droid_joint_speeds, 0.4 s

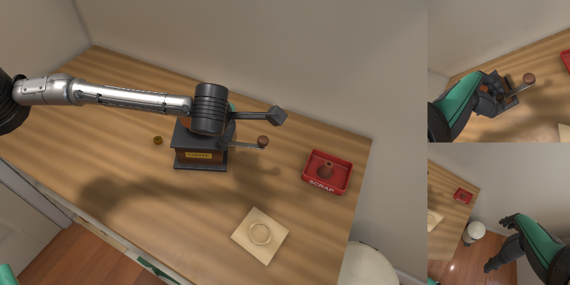R joints 104 57 -57 124 -102 103 -119, 441 -170 1131, 0 0 -100, 100 0 0, 96, tips 15 -12 123, 21 106 124, 4 106 125, -13 107 122, -28 104 102. L joints 123 56 -111 111 64 -86 95, 546 258 976, 1 0 -100, -77 -63 -1, 17, tips 15 -31 124, 24 -63 125, 6 -63 125, -10 -42 56, -22 -41 51. Torso joints 216. Base. Camera 270 3 1429, 43 46 -78, 70 -71 -3

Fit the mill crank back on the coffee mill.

[0.00, 0.00, 0.00, 0.00, 0.00, 0.00, 0.00, 0.00, 0.000, 0.000, 0.000, 0.000, 0.000, 0.000, 0.000, 0.000, 0.000, 0.000, 0.000, 0.000, 0.000, 0.000, 0.000, 0.20, 0.29, 0.17, -0.25, 0.14, -0.05, -0.62, 0.97, 0.000, 0.000, 0.000, 0.000, 0.000, 0.000, 0.000, 0.000, 0.000, 0.000, 0.000, 0.000, 0.000, 0.000, 0.000, 0.000, 0.000, 0.000, 0.000]
